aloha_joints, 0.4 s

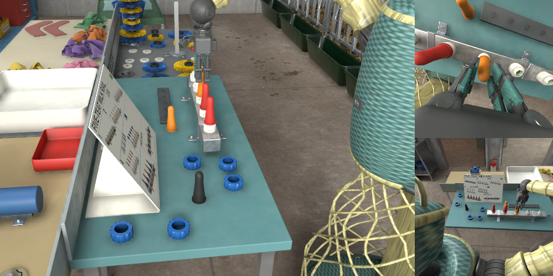R joints 146 50 23 117 -66 -62 33, 639 -358 168, 0 0 -100, 13 -99 0, 29. Torso joints 619. Base. Camera 639 1053 717, -1 -87 -50, -100 1 2
[2.552, 0.869, 0.401, 2.036, -1.145, -1.075, 0.571, 0.26, 0.619, 0.000, 0.000, 0.000]

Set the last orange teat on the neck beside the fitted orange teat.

[2.594, 0.863, 0.436, 2.012, -1.092, -1.143, 0.550, 0.45, 0.619, 0.000, 0.000, 0.000]
